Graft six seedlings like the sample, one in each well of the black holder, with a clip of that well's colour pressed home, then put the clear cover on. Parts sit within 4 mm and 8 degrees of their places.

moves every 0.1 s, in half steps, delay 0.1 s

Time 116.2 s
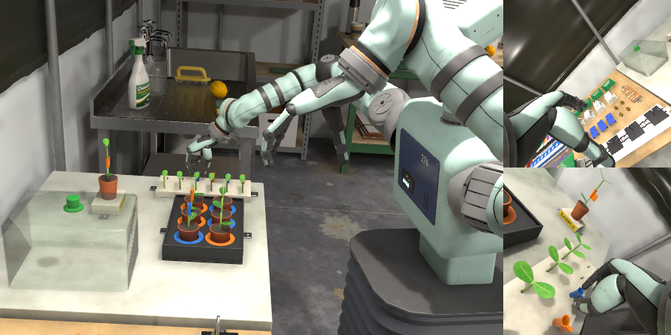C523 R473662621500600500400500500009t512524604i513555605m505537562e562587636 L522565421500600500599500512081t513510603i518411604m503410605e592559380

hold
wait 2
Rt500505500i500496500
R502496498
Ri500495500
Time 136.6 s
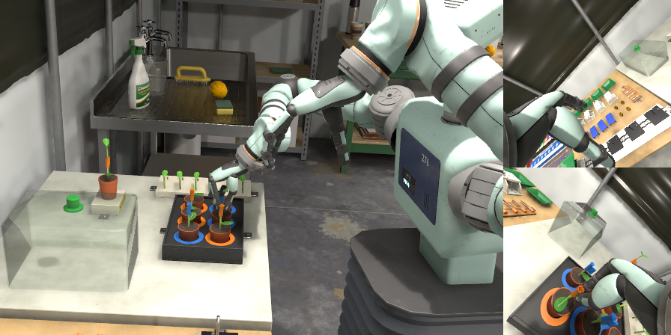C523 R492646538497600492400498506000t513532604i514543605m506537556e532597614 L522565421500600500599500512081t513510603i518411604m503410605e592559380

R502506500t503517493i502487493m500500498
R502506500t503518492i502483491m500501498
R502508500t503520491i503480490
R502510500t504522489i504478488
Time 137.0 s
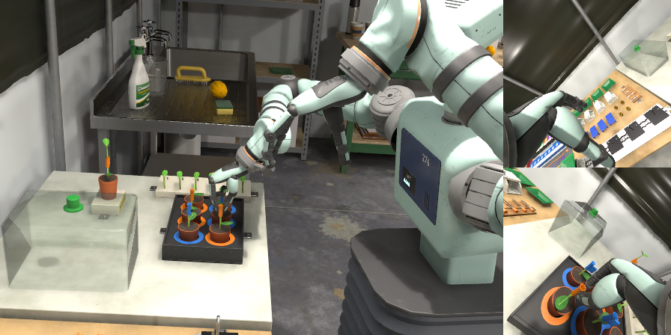C523 R493646538497600492400497506000t513534604i514544605m506537554e532598614 L522565421500600500599500512081t513510603i518411604m503410605e592559380

R502510500t505525488i504475486
Rt505525487i505474485
hold
R502506502
R502500502
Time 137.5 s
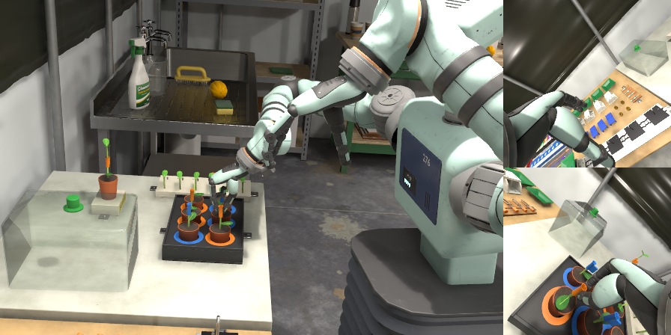C523 R493647538497600492400497505000t512535603i514544605m506538553e532598614 L522565421500600500599500512081t513510603i518411604m503410605e592559380

R502494502
R502494502
hold
Rt505519491i504480490m500500499
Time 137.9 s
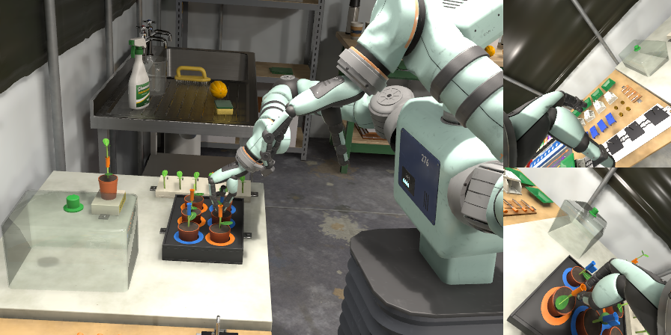C523 R492646538497600492400498506000t512535603i514544605m506538553e532598614 L521565421500600500599500512081t513510603i518411604m503410605e592559380

Rt504512496i502488495
Rt504511496
R502496500t504509497i502491496
R500490500t503507498i501493498
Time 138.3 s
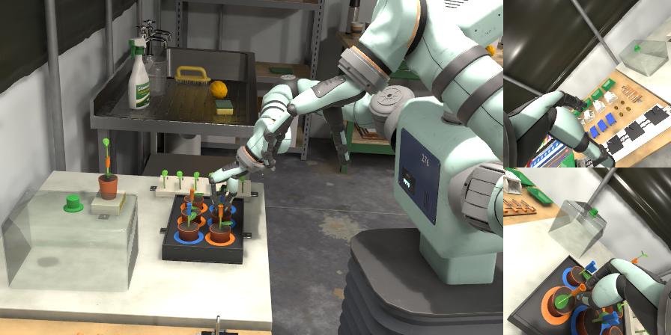C523 R493646538497600492400498506000t513534604i514545605m506538552e532598614 L522565421500600500599500512081t513510603i518411604m503410605e592559380

R500488500t502505498i501495498
Rt501504499m500500501
Rt501503499i501495498m500499502
R504496502i501496499m500499503
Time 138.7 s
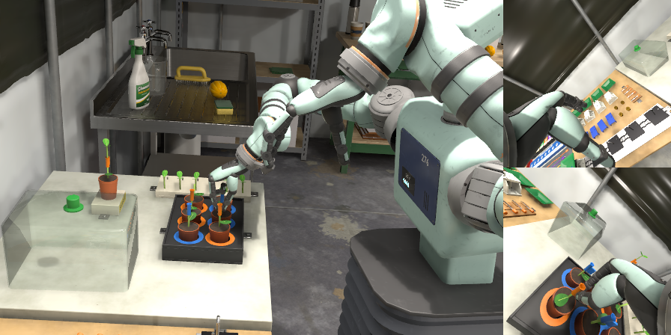C523 R492645538497600492400498505000t514533604i514545605m506538553e532597614 L522565421500600500599500512081t513510603i518411604m503410605e592559380

Ri500497499
Rm500500502
Rt500503499m500500502
hold
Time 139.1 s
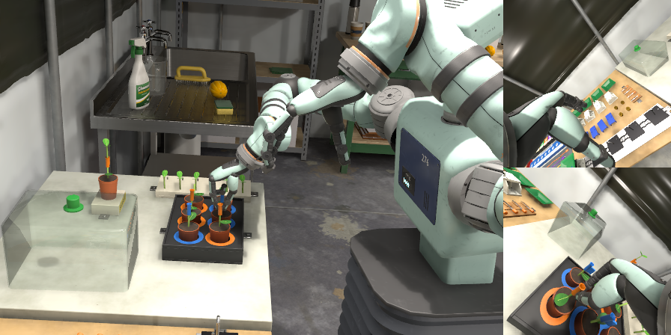C523 R493645538497600492400498505000t514533604i514546605m506537556e532597614 L522565421500600500599500512081t513510603i518411604m503410605e592559380

hold
hold
R502498500
R502502500
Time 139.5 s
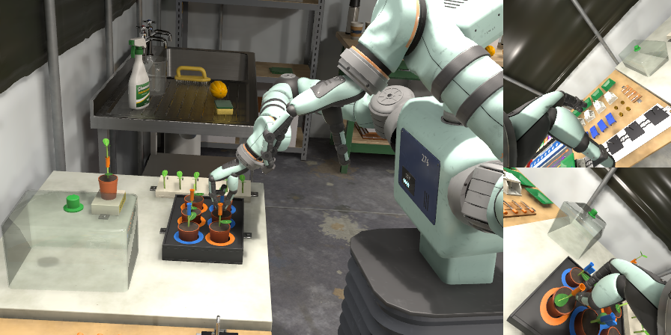C523 R493645538497600492400498506000t514533604i514546605m506537557e532597614 L522565421500600500599500512081t513510603i518411604m503410605e592559380

R502504500
R502502500
hold
hold
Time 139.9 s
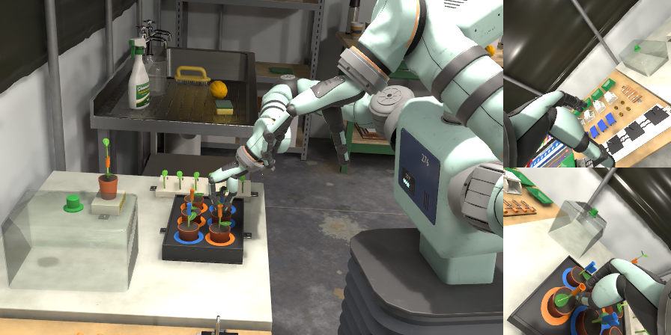C523 R493646538497600492400498506000t514533604i514546605m506537557e532598614 L522565421500600500599500512081t513510603i518411604m503410605e592559380

Rt500502499
Rt500501500i500499500
Rt500499500i500501500
Rt500499500i500501500
Rt500498500i500502500
Rt500497500i499503500
Rt500494500i499506500m500500501
Rt500494500i499506500m500500502
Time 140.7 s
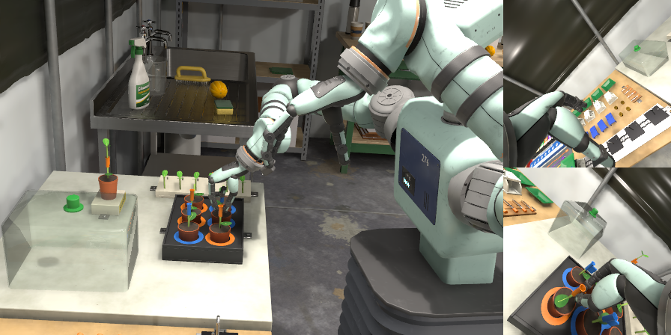C523 R493646538497600492400498506000t513530604i513548605m506537557e532598614 L522565421500600500599500512081t513510603i518411604m503410605e592559380

hold
Rm500500502
hold
Rm500500502
hold
Rm499500502
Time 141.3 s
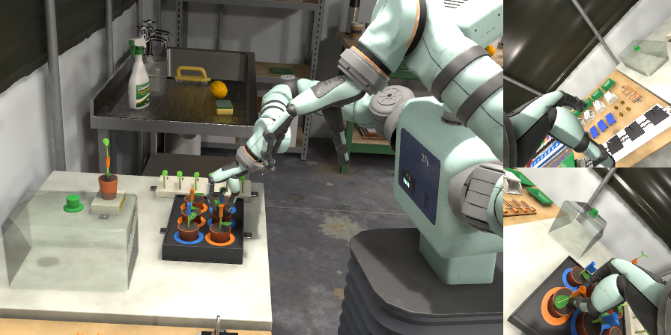C523 R493646538497600492400498506008t513525604i513554606m506537560e532598614 L522565421500600500599500512081t513510603i518411604m503410605e592559380

hold
R502494502i500501500
R502472504m500500501
R501450510
R498446542
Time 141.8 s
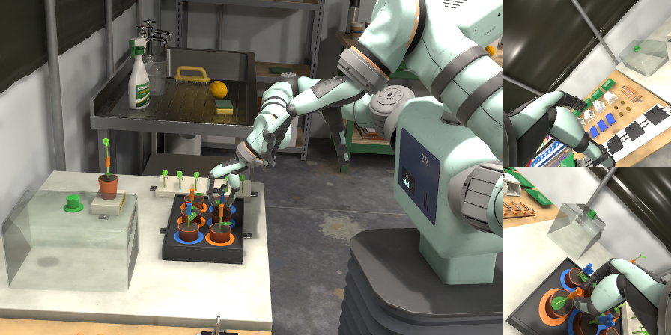C523 R492642539497600492400498505009t513525604i513554606m505537562e532596614 L522565421500600500599500512081t513510603i518411604m503410605e592559380

R494454576502498498500
R492480598
R489504605502498500500
R489516609504498500500
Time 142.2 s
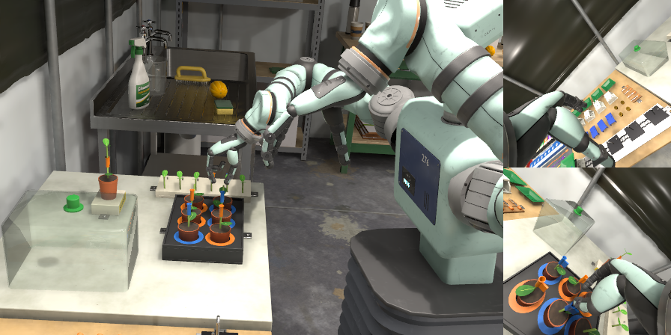C523 R491636556498600493400498504009t513525604i513555606m505537562e543588625 L522565421500600500599500512081t513510603i518411604m503410605e592559380

R489520607504498498500
R489520605504498498500
R491520606
R491520606504498500500
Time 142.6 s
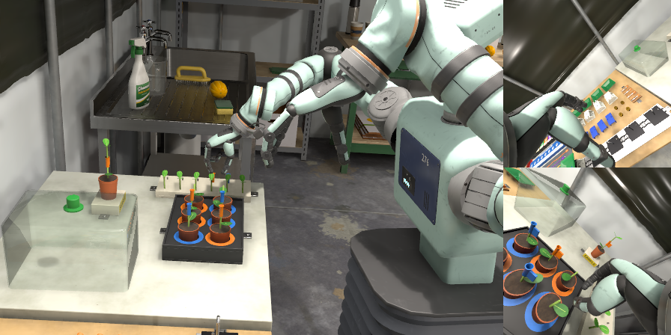C523 R488640577499600496400499503009t513525604i513555606m505537562e560581634 L522565421500600500599500512081t513510603i518411604m503410605e592559380

R491520606
R489520605504498498500
R490522603
R490524598504498500500
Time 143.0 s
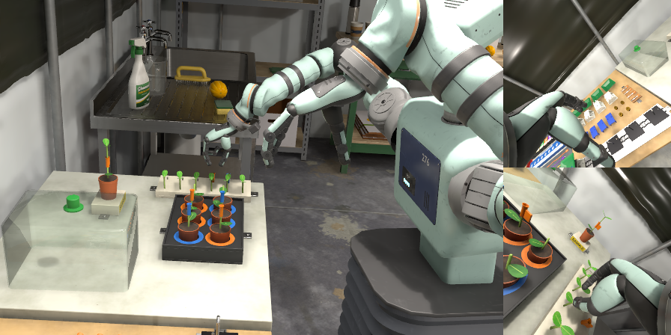C523 R486646603500600498400500501009t513525604i513555606m505537562e570575636 L522565421500600500599500512081t513510603i518411604m503410605e592559380

R491524588504498500500
R496524560
R499520532
R501512512
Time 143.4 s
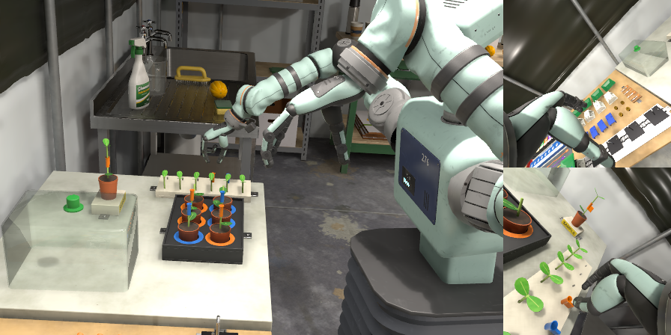C523 R484652620500600499400500500009t513525604i513555606m505537562e572576637 L522565421500600500599500512081t513510603i518411604m503410605e592559380

R502502502
hold
hold
hold
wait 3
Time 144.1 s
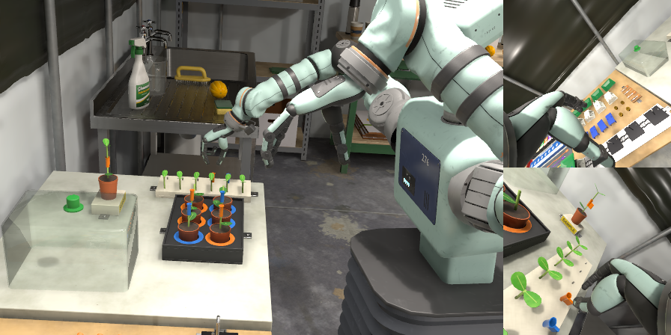C523 R484653621500600500400500500009t513525604i513555606m505537562e571576637 L522565421500600500599500512081t513510603i518411604m503410605e592559380

hold
R502496498
R502496496
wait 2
R502496500
R502498500
R502512500
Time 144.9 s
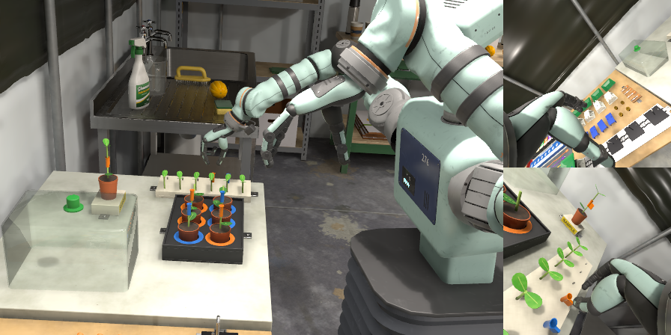C523 R484653621500600500400500500009t513525604i513555606m505537562e571576637 L522565421500600500599500512081t513510603i518411604m503410605e592559380

R504528498
R504532498
R502528498
R502522498
